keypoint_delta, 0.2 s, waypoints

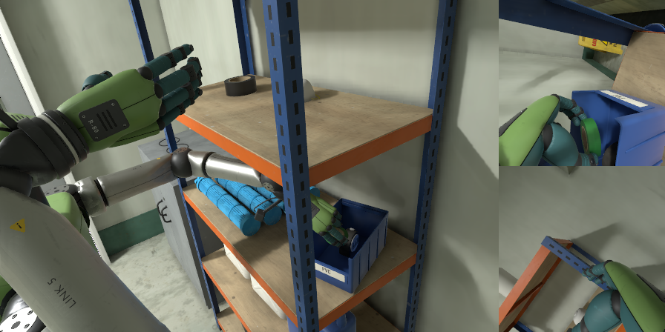R -143 57 437, 6 -14 99, 99 -12 -8, 96, tips 15 -12 123, 21 106 124, 4 106 125, -13 107 122, -28 104 102. L 147 584 707, 55 77 32, -40 -9 91, 52, tips 15 -11 125, 24 -78 126, 7 -77 125, -10 -42 56, -22 -42 51. Camera 717, -6 44 89, 99 14 0

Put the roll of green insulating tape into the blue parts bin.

R500500500 L519523499470514492469514525t501490500i500505500m500506498r500500500l500500500
